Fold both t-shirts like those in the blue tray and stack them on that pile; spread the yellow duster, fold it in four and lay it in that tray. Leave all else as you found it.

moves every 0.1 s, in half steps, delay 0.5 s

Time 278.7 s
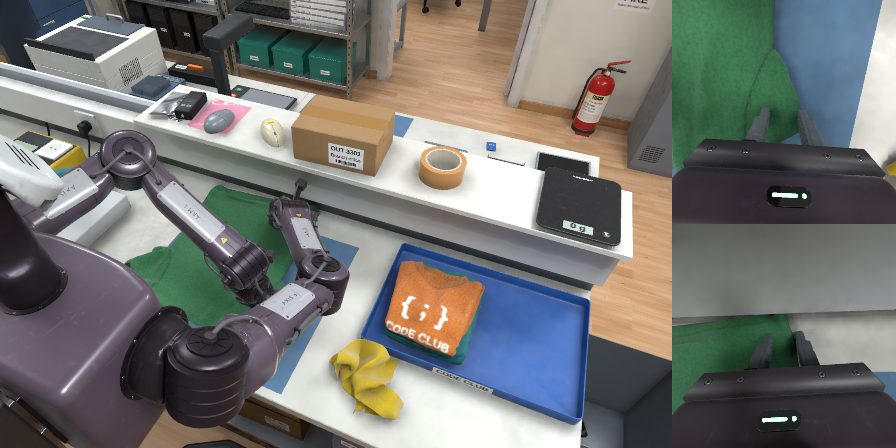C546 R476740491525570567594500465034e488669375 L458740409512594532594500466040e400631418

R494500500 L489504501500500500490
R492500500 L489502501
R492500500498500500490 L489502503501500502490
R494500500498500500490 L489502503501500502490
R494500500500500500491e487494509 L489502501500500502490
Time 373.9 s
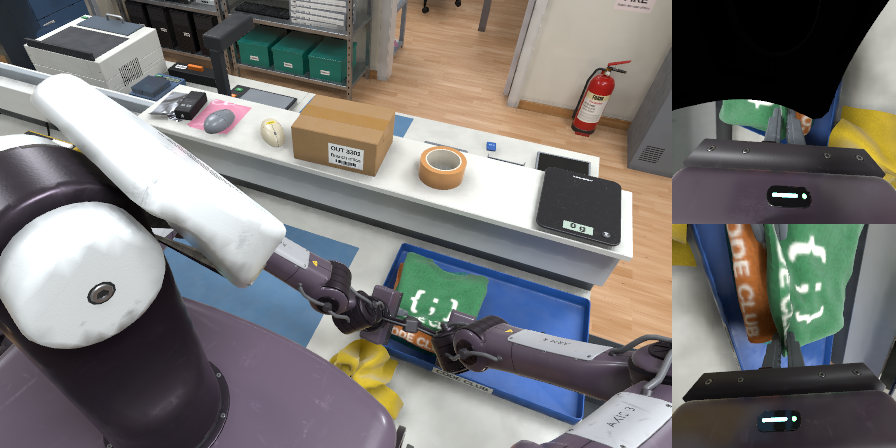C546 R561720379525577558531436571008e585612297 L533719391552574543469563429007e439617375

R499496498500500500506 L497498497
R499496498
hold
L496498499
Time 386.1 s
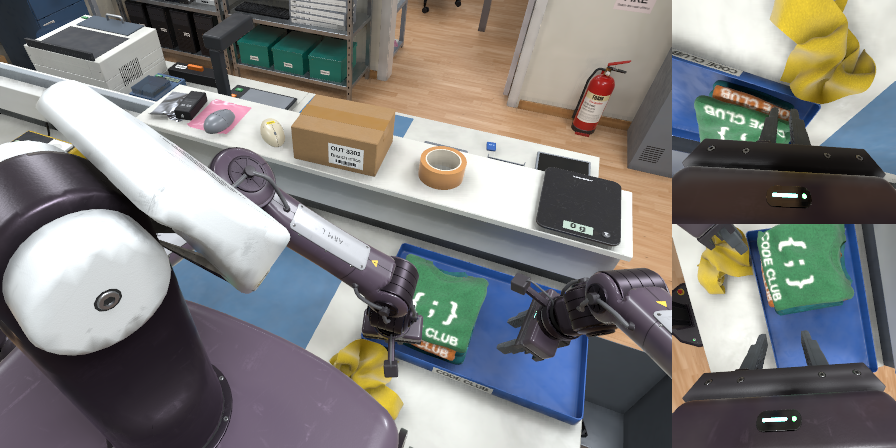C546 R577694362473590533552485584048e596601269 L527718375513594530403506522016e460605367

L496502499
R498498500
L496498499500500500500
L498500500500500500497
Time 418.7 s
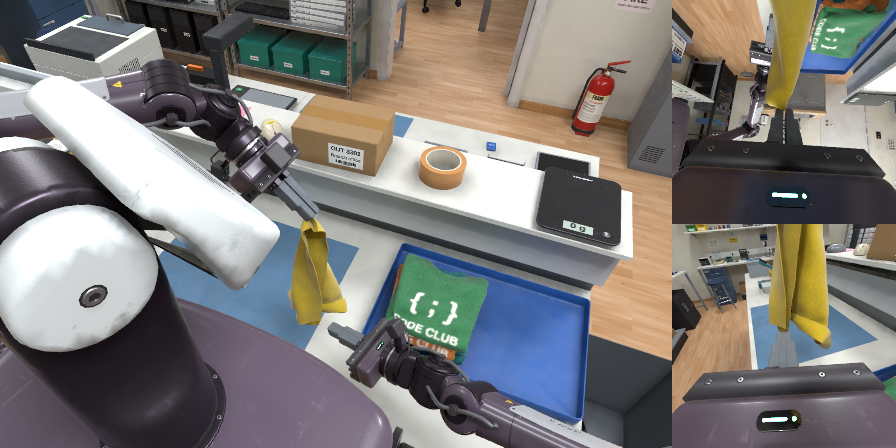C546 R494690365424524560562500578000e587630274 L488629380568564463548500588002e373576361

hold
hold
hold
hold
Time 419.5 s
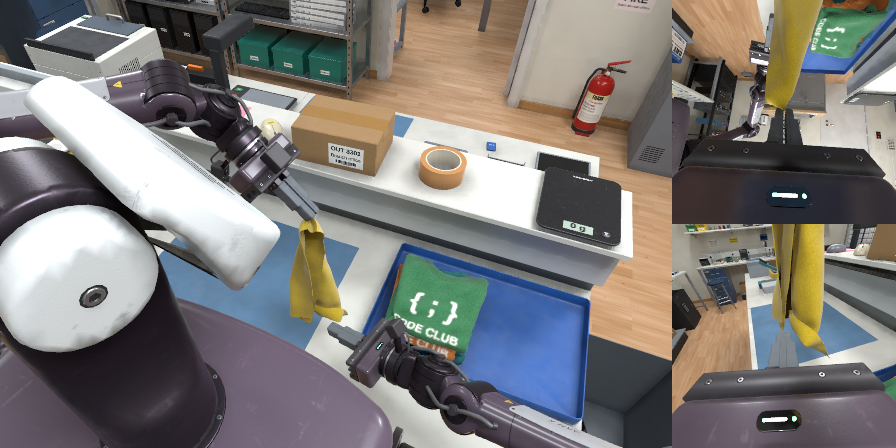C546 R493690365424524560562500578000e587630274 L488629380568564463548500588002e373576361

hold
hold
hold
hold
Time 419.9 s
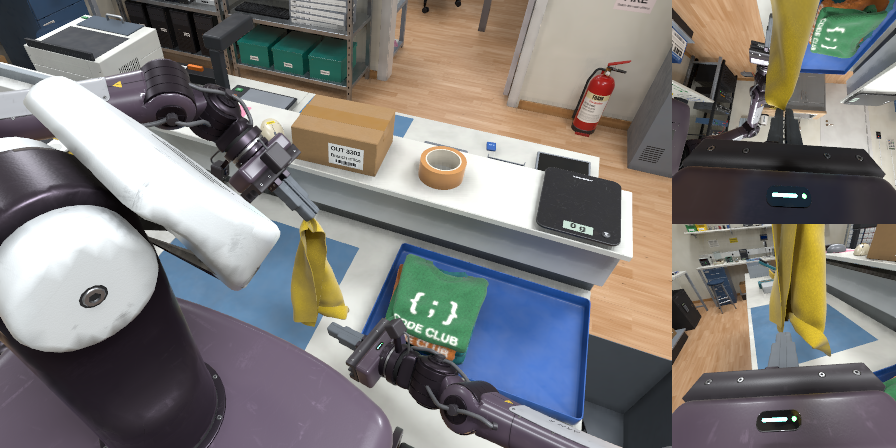C546 R493690365424524560562500578000e587630274 L488629380568564463548500588002e373576361

hold
hold
hold
hold
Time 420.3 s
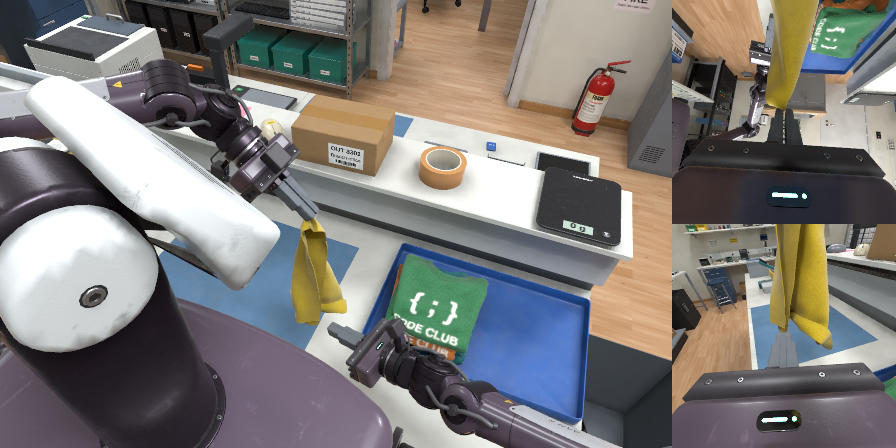C546 R493690365424524560562500578000e587630274 L488629380568564463548500588002e373576361

hold
hold
hold
hold
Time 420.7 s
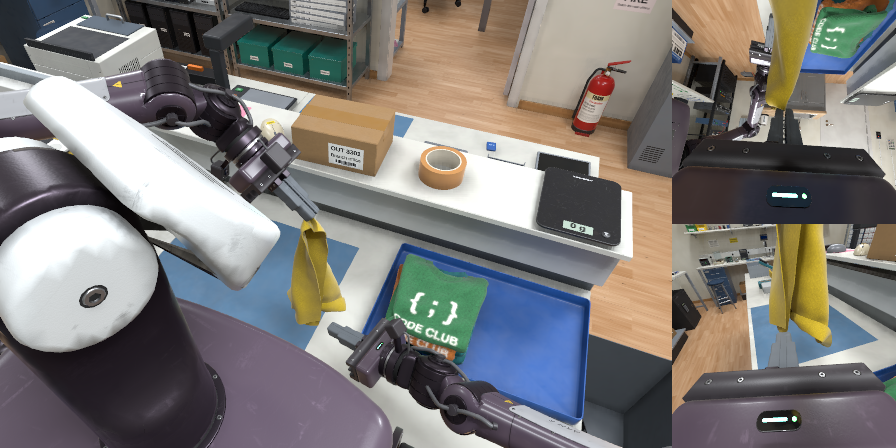C546 R493690365424524560562500578000e587630274 L488629380568564463548500588002e373576361

hold
hold
hold
hold
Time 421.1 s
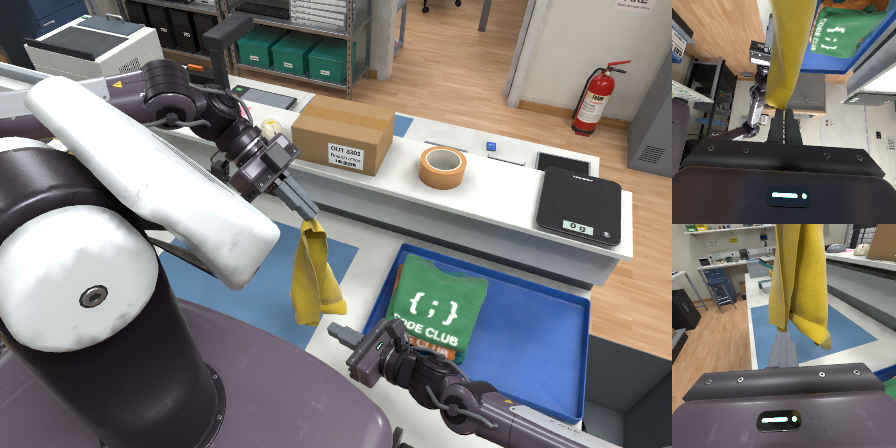C546 R493690365424524560562500578000e587630274 L488629380568564463548500588002e373576361

hold
hold
hold
hold
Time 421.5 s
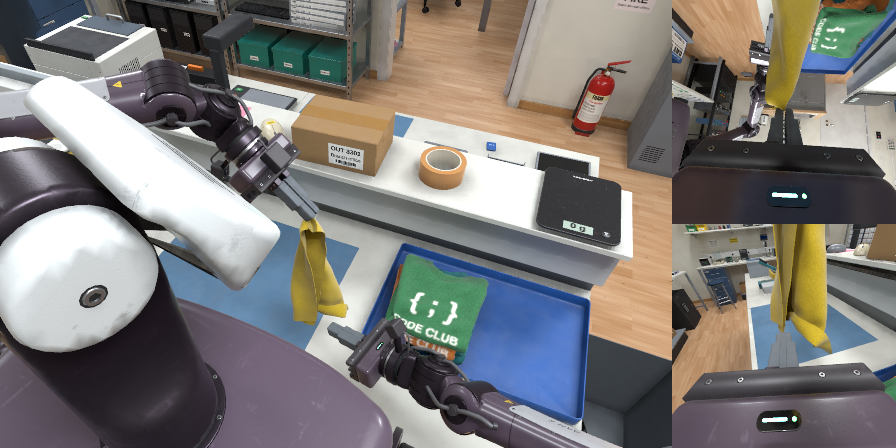C546 R493690365424524560562500578000e587630274 L488629380568564463548500588002e373576361

hold
hold
hold
hold
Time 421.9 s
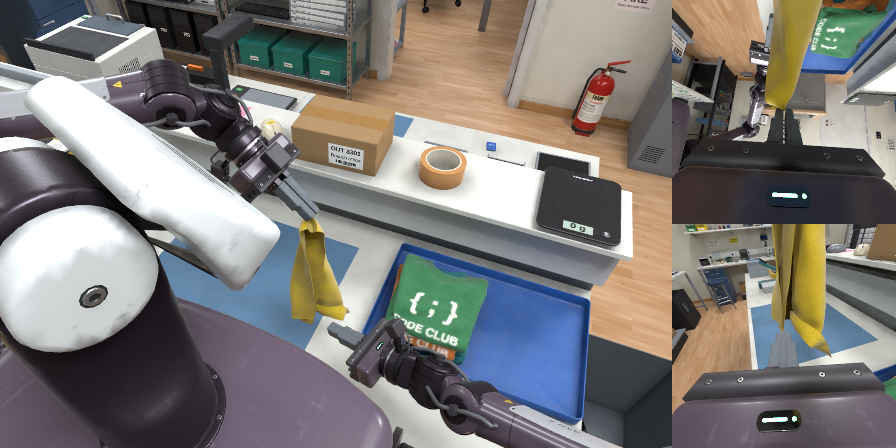C546 R493690365424524560562500578000e587630274 L488629380568564463548500588002e373576361

hold
hold
hold
hold
hold
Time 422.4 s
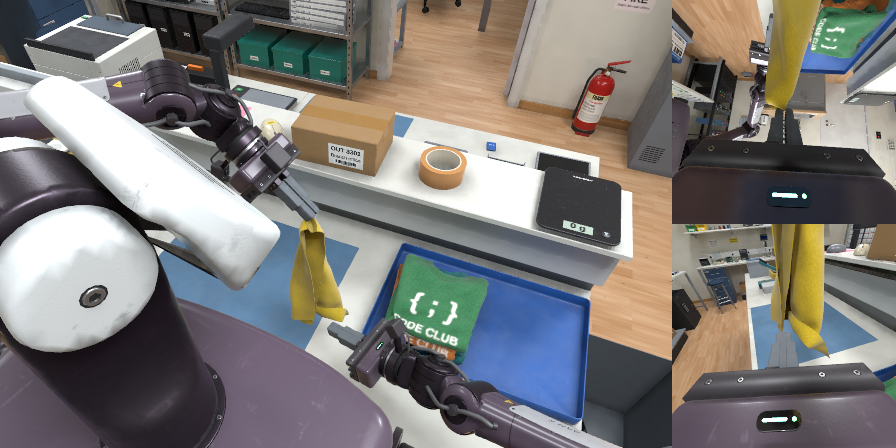C546 R493690365424524560562500578000e587630274 L488629380568564463548500588002e373576361

hold
hold
hold
hold
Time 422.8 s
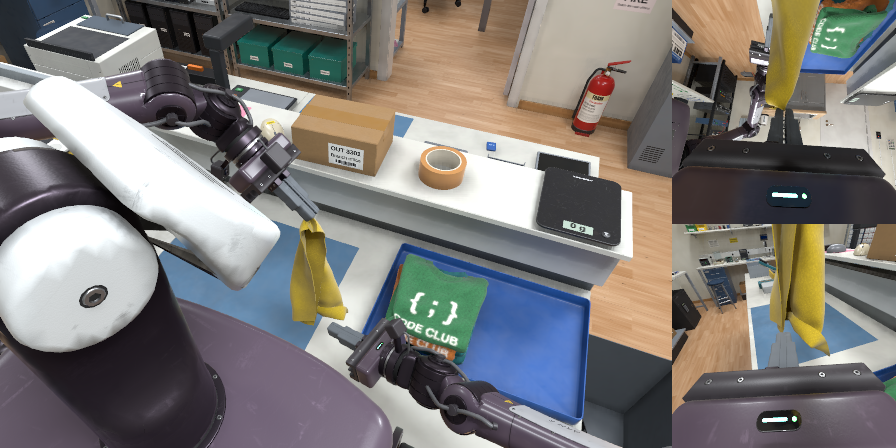C546 R493690365424524560562500578000e587630274 L488629380568564463548500588002e373576361

hold
hold
hold
hold
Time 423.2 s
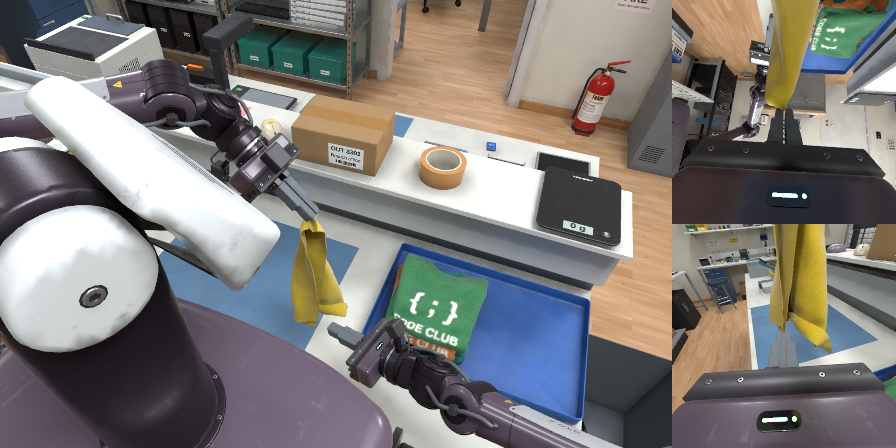C546 R493690365424524560562500578000e587630274 L488629380568564463548500588002e373576361

hold
hold
hold
hold
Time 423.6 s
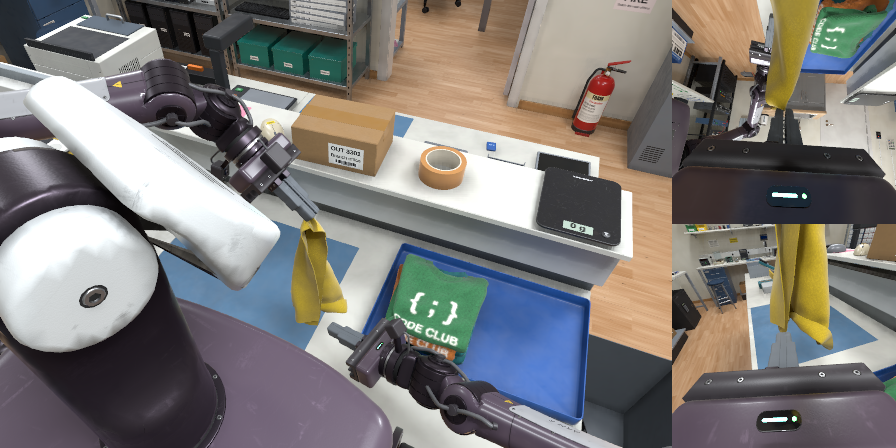C546 R493690365424524560562500578000e587630274 L488629380568564463548500588002e373576361

hold
hold
hold
hold
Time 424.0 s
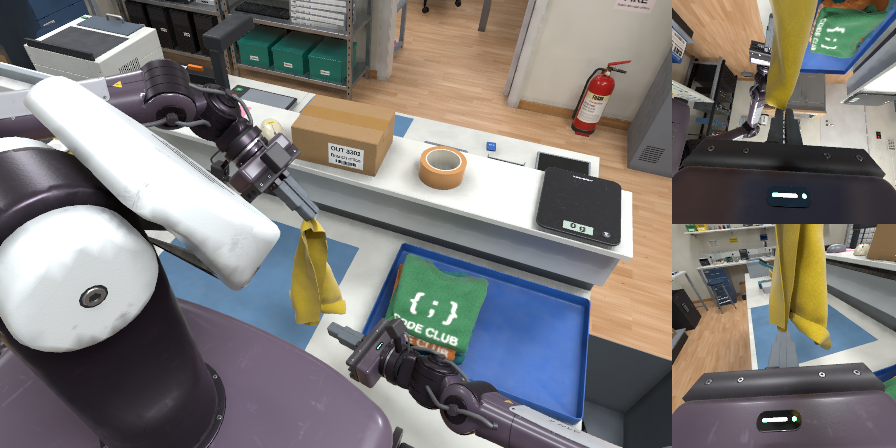C546 R493690365424524560562500578000e587630274 L488629380568564463548500588002e373576361

hold
hold
hold
hold
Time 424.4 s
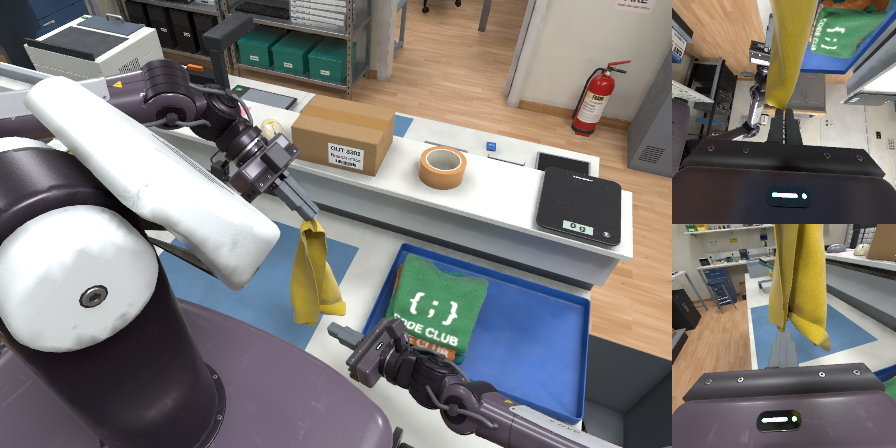C546 R493690365424524560562500578000e587630274 L488629380568564463548500588002e373576361

hold
hold
hold
hold
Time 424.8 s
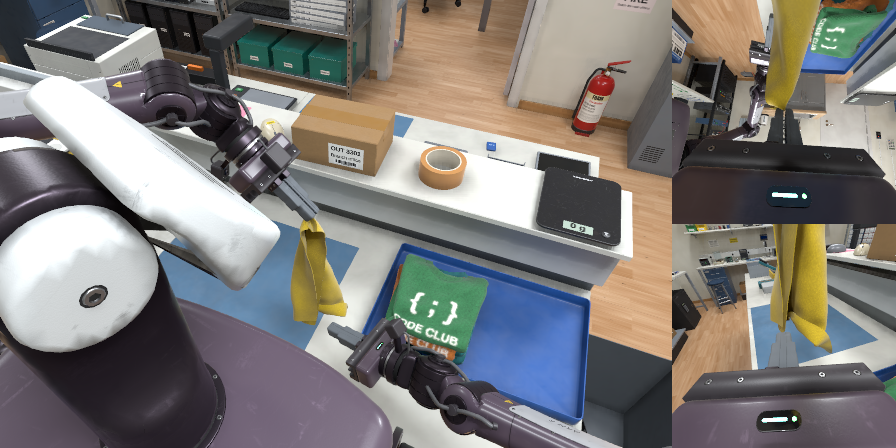C546 R493690365424524560562500578000e587630274 L488629380568564463548500588002e373576361

R499504498504498507514
R499510498509496513509
R499516498512494518500
R497516497515494520512
R497518497517494523500
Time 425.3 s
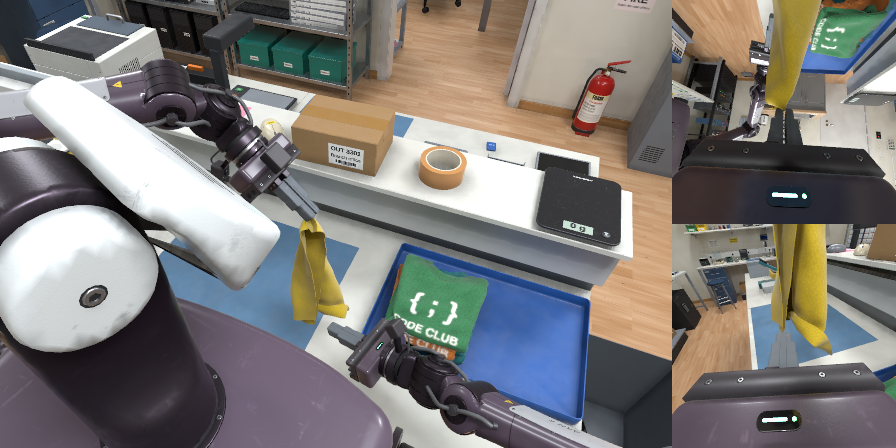C546 R493690365424524560562500578000e587630274 L488629380568564463548500588002e373576361

R497518497517494523503
R495518497515494522500
R495516497515494522503
R495516497515494520500
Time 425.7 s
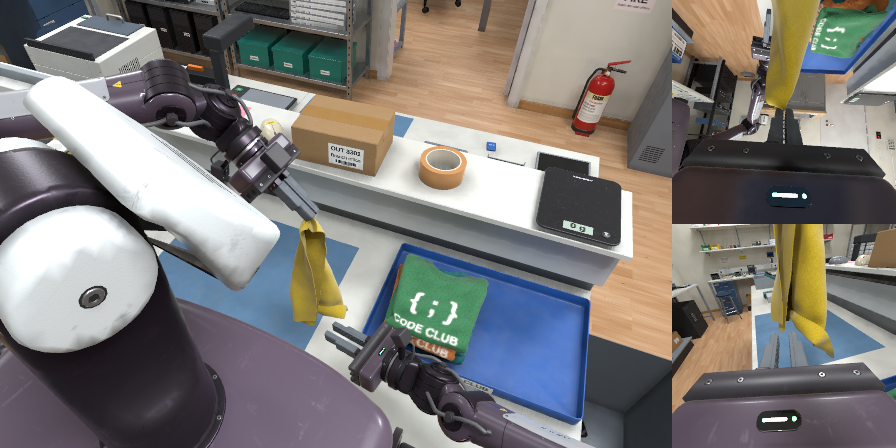C546 R493692365420512559559501580014e585634275 L488629380568564463548500588002e373576361

R495514497512496518500
R495510497509496513500
R494508499508498510500
R492504500
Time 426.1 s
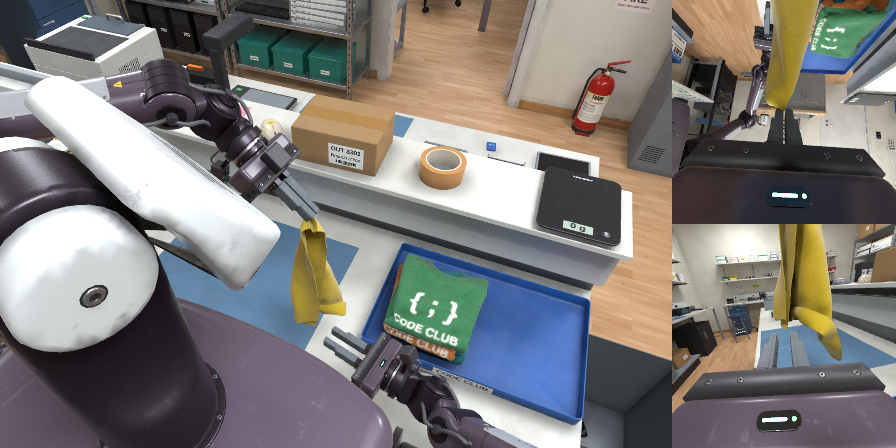C546 R492696365417491555555501583020e577644276 L488629380568564463548500588002e373576361

R489500503501500502503
R483498508
R478498513
R475498516
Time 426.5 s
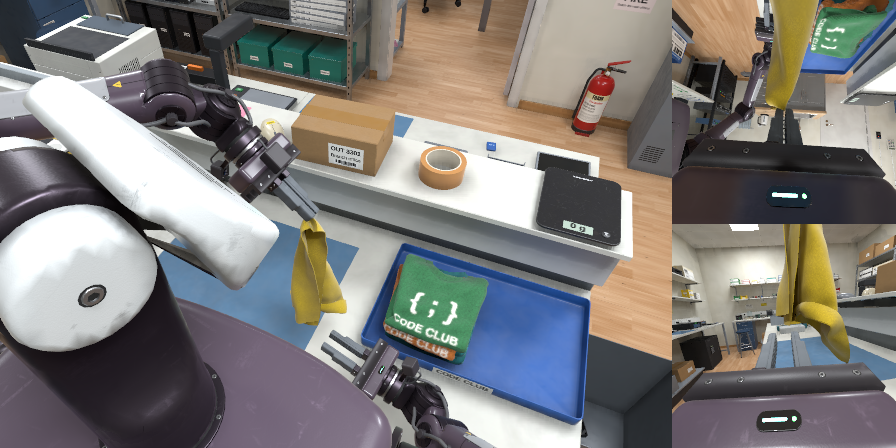C546 R491699365417476551552500585020e568653277 L488629380568564463548500588002e373576361

R475498516
R476496514
R481496512
R483494508
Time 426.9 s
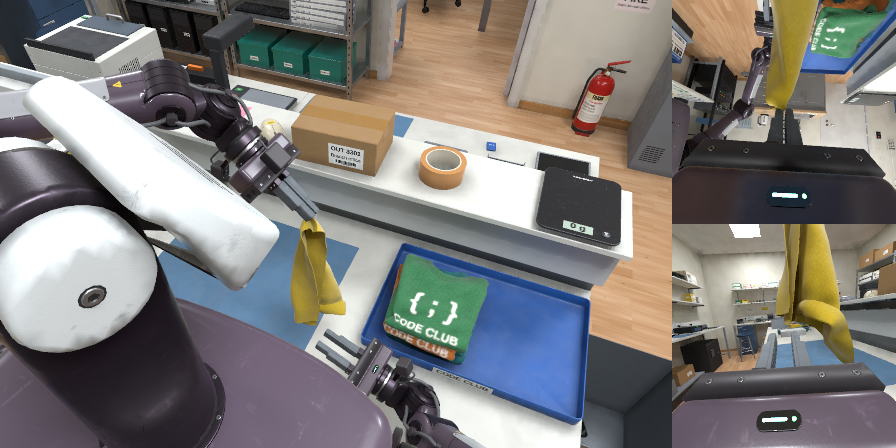C546 R489700366418474550552500585020e564656279 L488629380568564463548500588002e373576361

R484492506
R486492505
R491492504
R496490501
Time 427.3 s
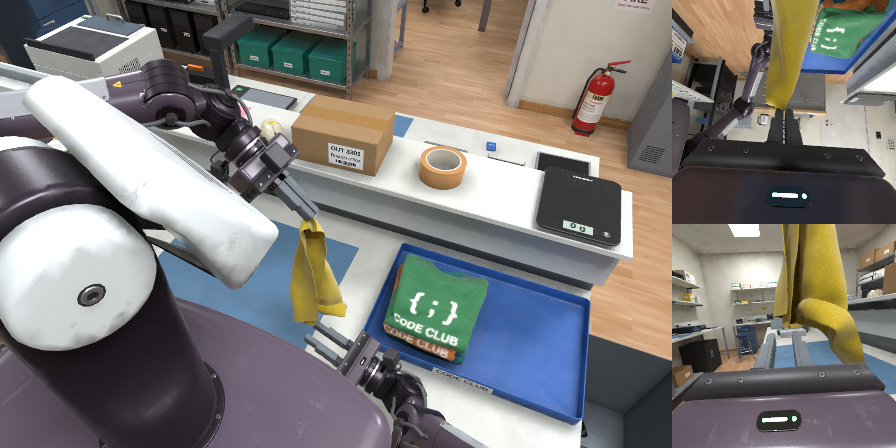C546 R483700370418474550552500585023e561657282 L488629380568564463548500588002e373576361

R499486498
R500486498
R500488498
R500488498
